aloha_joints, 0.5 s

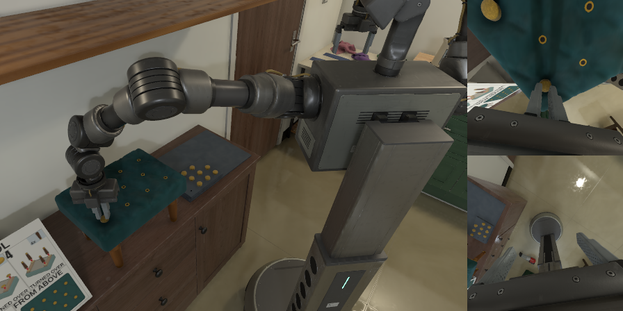R joints 159 8 -123 113 -40 55 -160, 381 -70 581, 0 0 -100, 0 -100 0, 110. L joints 52 126 -108 86 -41 24 56, -38 779 251, 0 0 -100, -2 -100 0, 13. Torso joints 877. Base. Camera -652 525 970, 76 -14 -64, -14 -99 6
[0.915, 2.204, -1.884, 1.494, -0.721, 0.425, 0.976, 0.11, 2.779, 0.145, -2.139, 1.976, -0.706, 0.961, -2.791, 1.00, 0.877, 0.000, 0.000, 0.000]

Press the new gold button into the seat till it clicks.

[0.953, 2.168, -1.940, 1.461, -0.697, 0.417, 0.976, 0.11, 2.778, 0.135, -2.134, 1.968, -0.706, 0.966, -2.786, 1.00, 0.876, 0.000, 0.000, 0.001]
